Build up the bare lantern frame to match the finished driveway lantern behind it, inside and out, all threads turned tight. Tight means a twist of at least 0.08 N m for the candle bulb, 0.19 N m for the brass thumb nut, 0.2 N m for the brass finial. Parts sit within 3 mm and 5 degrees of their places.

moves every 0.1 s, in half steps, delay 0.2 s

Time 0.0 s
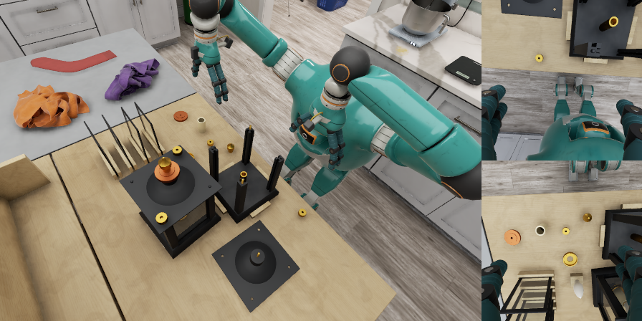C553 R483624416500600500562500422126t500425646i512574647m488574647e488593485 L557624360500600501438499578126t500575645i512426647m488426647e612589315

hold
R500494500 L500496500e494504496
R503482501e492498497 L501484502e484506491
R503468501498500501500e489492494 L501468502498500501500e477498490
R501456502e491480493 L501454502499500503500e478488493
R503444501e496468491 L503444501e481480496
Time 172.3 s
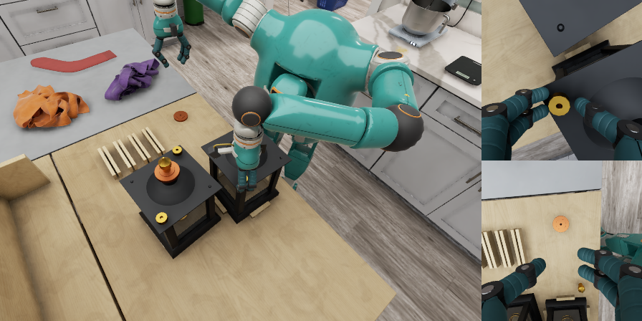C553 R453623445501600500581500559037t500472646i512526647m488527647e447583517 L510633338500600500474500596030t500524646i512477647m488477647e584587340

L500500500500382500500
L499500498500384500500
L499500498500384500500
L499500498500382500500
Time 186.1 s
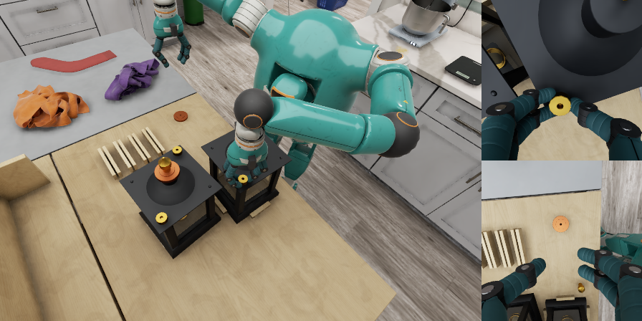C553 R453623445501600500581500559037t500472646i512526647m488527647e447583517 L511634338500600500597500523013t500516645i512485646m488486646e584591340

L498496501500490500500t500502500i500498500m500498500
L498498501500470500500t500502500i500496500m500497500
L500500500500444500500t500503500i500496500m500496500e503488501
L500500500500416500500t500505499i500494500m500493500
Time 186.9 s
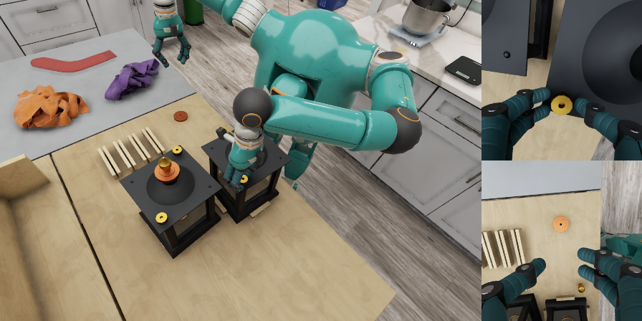C553 R453624445501600500581500559037t500472646i512526647m488527647e447583517 L510634338500600500557500582029t500524645i512478647m488478647e584589340

L498500501500382500500
L498500501500384500500
L498500501500382500500
L499500498498382501500
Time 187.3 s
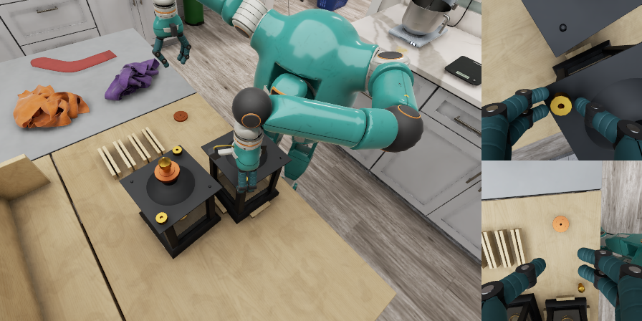C553 R453623445501600500581500559037t500472646i512526647m488527647e447583517 L510634338500600500474500596030t500524646i512477647m488477647e584587340

L499500498500382500500
L500500500500382500500
L499500498500382500500e501484504
L499500498500382500500
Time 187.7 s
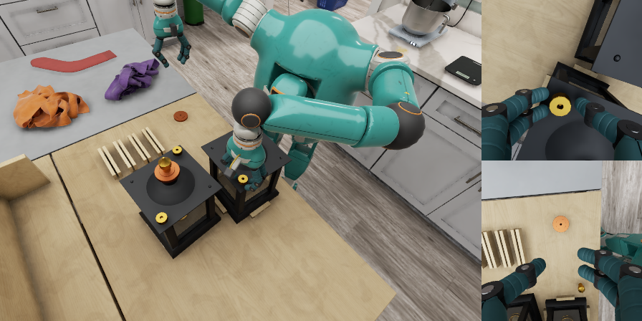C553 R453623445501600500581500559037t500472646i512526647m488527647e447583517 L510634338500600500409500542030t500524646i512477647m488477647e584586341

L502498499500384500500
L501500497500382500500
L501500497500384500500
L502500499500384500500
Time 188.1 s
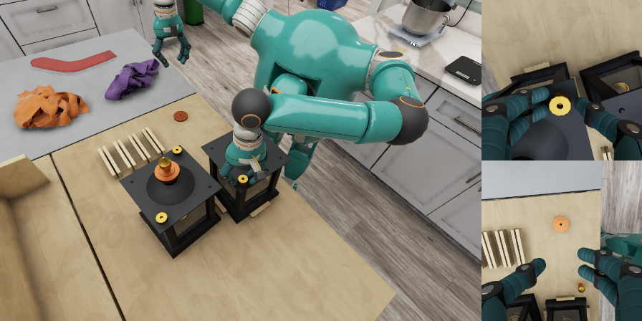C553 R453623445501600500581500559037t500472646i512526647m488527647e447583517 L510634338500600500410500457030t500524646i512477647m488477647e584583341

L502500499500382500500
L502500499500382500500
L500500500500382500500e500480506
L501500502500384500500
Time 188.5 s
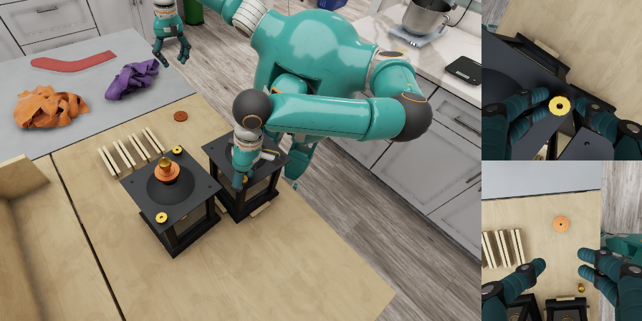C553 R453623445501600500581500559037t500472646i512526647m488527647e447583517 L510634337500600500475500403030t500524646i512477647m488477647e584581342

L501500502500384500500
L503500501500382500500
L503500501500386500500
L502500499500404500500
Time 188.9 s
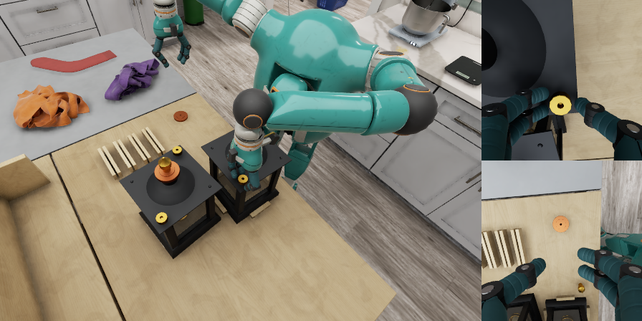C553 R453623445501600500581500559037t500472646i512526647m488527647e447583517 L510634337500600500558500419030t500524646i512477647m488477647e585577343

L500498500500428500500
L500500500500460500500
hold
hold
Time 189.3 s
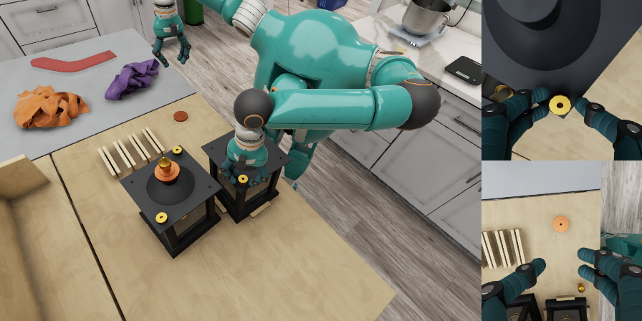C553 R453623445501600500581500559037t500472646i512526647m488527647e447583517 L510633337500600500595500469030t500524646i512477647m488477647e585575344

hold
L500500500500502500500t500495500i500505500m500505500
L501500502500504500500
L501500502500504500500t500495500i500505500m500505500
L500500500500504500500t500495500i500505500m500506500
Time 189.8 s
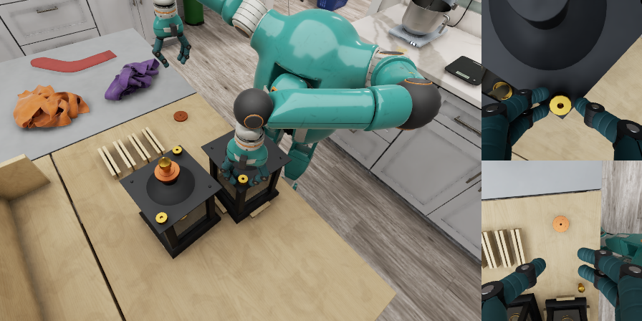C553 R453623445501600500581500559037t500472646i512526647m488527647e447583517 L510634337500600500596500471028t500523646i512478647m488478647e585574344

L500500500500506500500t500495500i500505500m500505500
L500500500500510500500t500500499i500501500m500506500
L500500500500528500500t500494497i500504498m500504498
L499500498500554500500t500483493i500512495m500512495
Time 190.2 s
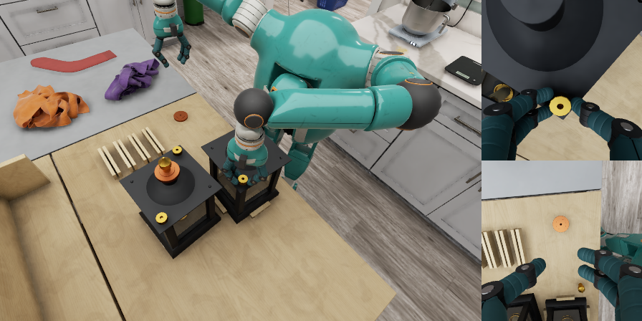C553 R453623445501600500581500559037t500472646i512526647m488527647e447583517 L510634338500600500595500467018t500518646i512483647m488483647e585575344

L499500498500584500500t500476489i500518493m500517492
L497500499500606500500t500481492i500514495m500514494
L498500501500616500500t500481492i500514495m500515494
L498500501500616500500t500481491i500514494
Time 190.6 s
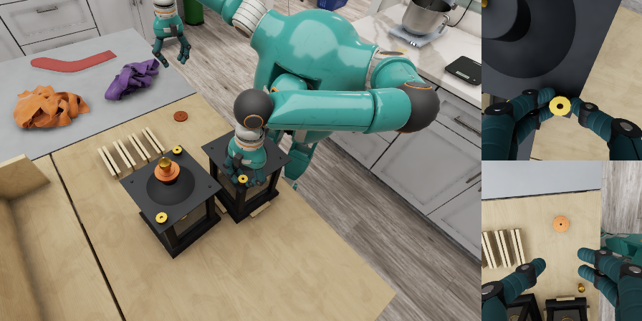C553 R453624445501600500581500559037t500472646i512526647m488527647e447583517 L510634337500600500575500434014t500516645i512484646m488485647e585576343

L498500501500616500500t500479490i500516494m500516493
L498500501500618500500t500478489i500517493m500518492
L498498501500618500500t500477489
L499498503500618500500
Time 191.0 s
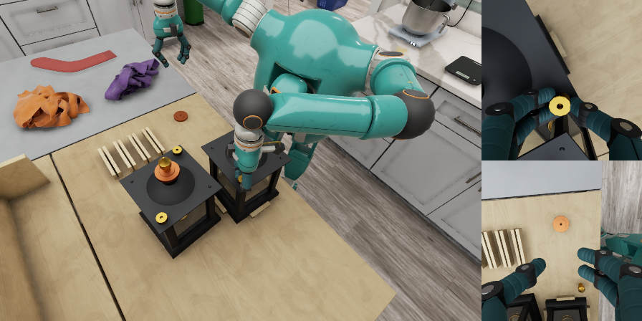C553 R453623445501600500581500559037t500472646i512526647m488527647e447583517 L510634337500600500500500400014t500516645i512485646m488485646e585580342

L499500503500618500500t500476488i500519492m500520491
L499498503500618500500t500475487
L499498503500618500500
L499498503500618500500
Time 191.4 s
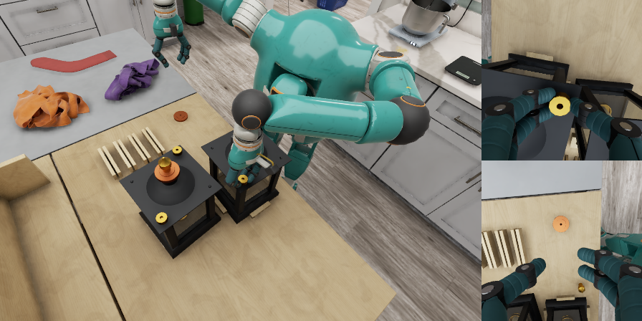C553 R453623445501600500581500559037t500472646i512526647m488527647e447583517 L510634337500600501423500436014t500516645i512485646m488485646e584583341

L501498502498618501500
L501498502500616500500
L501498502500618500500
L500498500500616500500
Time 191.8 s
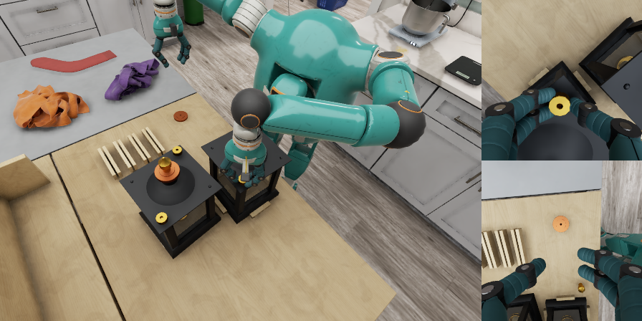C553 R453623445501600500581500559037t500472646i512526647m488527647e447583517 L510634338500600500402500518013t500516645i512485646m488485646e584585341

L502498499500616500500
L502498499500618500500
L502498499500618500500
L501498497500616500500
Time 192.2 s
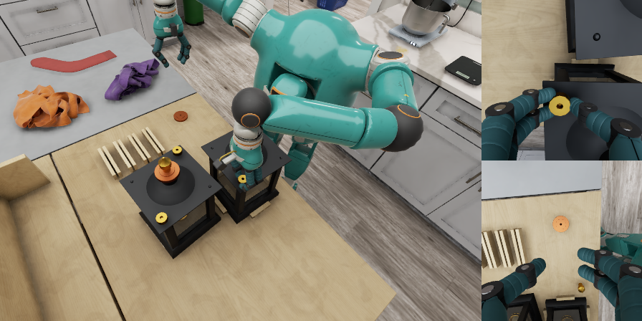C553 R453623445501600500581500559037t500472646i512526647m488527647e447583517 L510634338500600500451500587013t500516645i512485646m488485646e584588340

L499498498500616500500
L499498498500618500500
L499498498500618500500
L499498498500614500500
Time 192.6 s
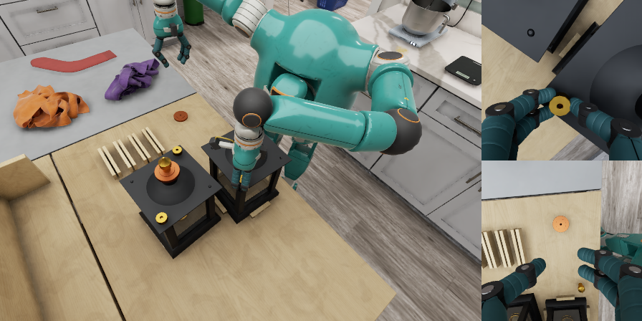C553 R453623445501600500581500559037t500472646i512526647m488527647e447583517 L510634338500600500534500594013t500516645i512485646m488485646e584589340

L499498498500596500500
L497498499500572500500
L497498499500540500500
hold
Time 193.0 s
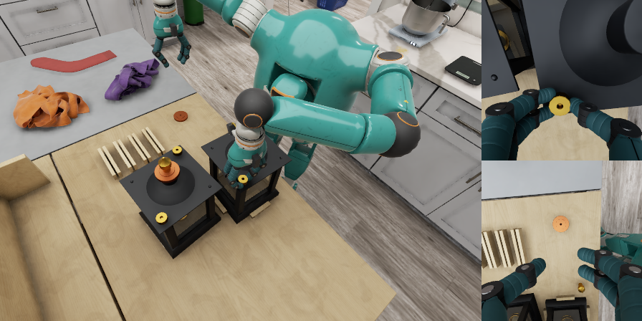C553 R453623445501600500581500559037t500472646i512526647m488527647e447583517 L511634338500600500592500540013t500516645i512485646m488485646e584591339

hold
hold
L497498499500498500500t500487495i500510497m500511496
L497498499500496500500t500501500i500501500m500501500
L498498501500494500500t500501500i500499500m500499500
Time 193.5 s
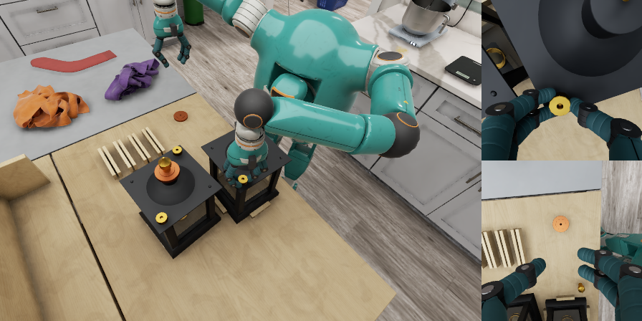C553 R453623445501600500581500559037t500472646i512526647m488527647e447583517 L511634338500600500597500523013t500516645i512485646m488485646e584591339

L498498501500488500500t500502500i500497500m500497500
L500498500500470500500t500502500i500496500m500496500
L500500500500444500500t500504500i500494500m500493500e501490502
L498500501500416500500t500505500i500495500
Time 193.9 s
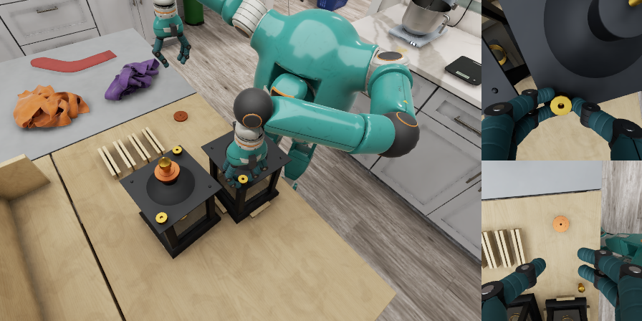C553 R453623445501600500581500559037t500472646i512526647m488527647e447583517 L510634338500600500595500530019t500519645i512483646m488483647e584591340

L499500503500394500500m500496500
L499500503500384500500t500502500
L500500500500382500500
L500500500500382500500
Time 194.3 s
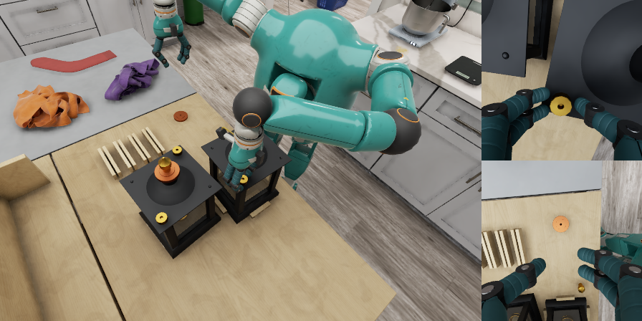C553 R453624445501600500581500559037t500472646i512526647m488527647e447583517 L510634338500600500557500582030t500524646i512478647m488477647e584589340

L498500501500384500500
L498500501501382502500
L498500501500382500500
L499500498500382500500e501484502
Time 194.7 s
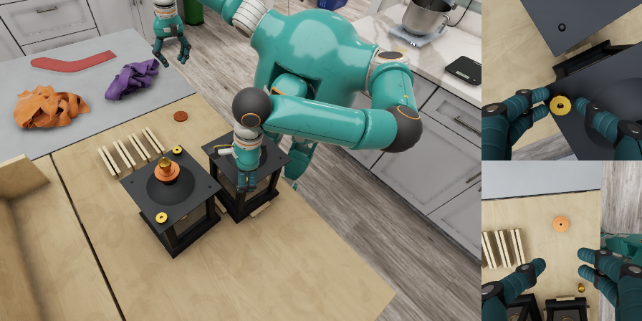C553 R453623445501600500581500559037t500472646i512526647m488527647e447583517 L510634338500600500474500597030t500524646i512477647m488477647e584588340

L499500498500382500500
L499500498500384500500
L499498498500382500500
L500500500500382500500
